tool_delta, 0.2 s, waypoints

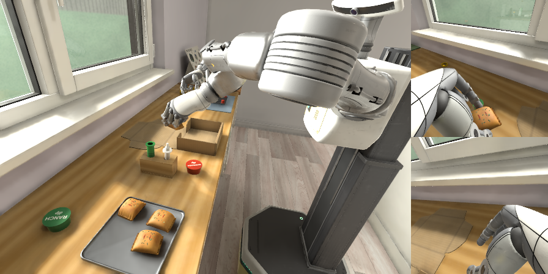R -61 340 1087, 6 71 -70, -98 18 10, 23, tips 14 24 134, 16 78 136, 7 47 80, -11 44 71. L -84 294 626, -33 84 43, 78 -1 62, 23, tips 14 -22 134, 17 -74 135, 7 -48 70, -11 -46 62. Base. Camera 468, 4 48 88, 100 -7 0

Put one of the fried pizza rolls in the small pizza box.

R500500500499499500499t500500500i500499500m500500500r500500500 L533583557496498506485t500494499i501506499m500500500r500500500 B500500500
